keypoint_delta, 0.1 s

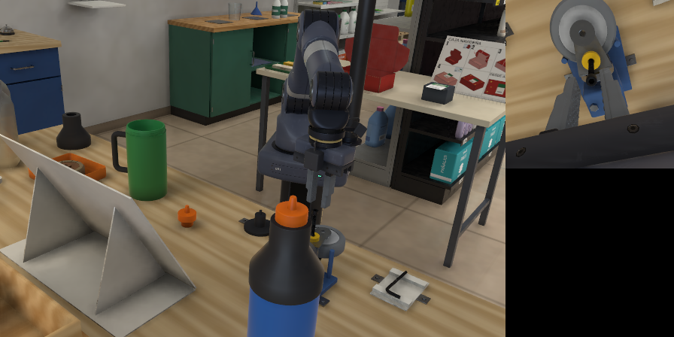R 157 454 905, 0 100 1, 76 0 -65, 24. Base. Camera 1438, 2 40 92, 100 -5 0

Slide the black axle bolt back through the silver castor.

R497502497493499486507499510 B500500500
